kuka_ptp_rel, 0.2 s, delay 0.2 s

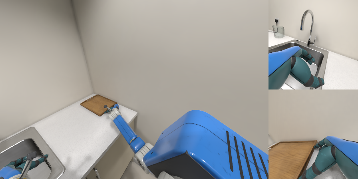R joints 24 12 11 77 -24 -45 102, 740 -393 924, 81 16 -56, 20 -98 1, 71, tips 16 -12 123, 16 105 124, 6 43 75. L joints 33 38 -47 130 -6 -95 133, 558 81 1050, 64 -47 -60, -60 -80 -1, 59, tips 15 -10 125, 21 -84 126, 4 -84 125. Torso joints 676. Base. Head -46 29. Camera 116 -66 1494, 61 -63 -48, -72 -70 0

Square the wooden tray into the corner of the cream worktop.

R: PTP_REL {A1 4.39, A2 0.20, A3 0.39, A4 -7.03, A5 -2.50, A6 2.22, A7 2.54}
R: GRIP(70.1)
L: PTP_REL {A1 -0.43, A2 0.96, A3 1.37, A4 0.62, A5 0.53, A6 -1.15, A7 -0.01}
L: GRIP(59.6)
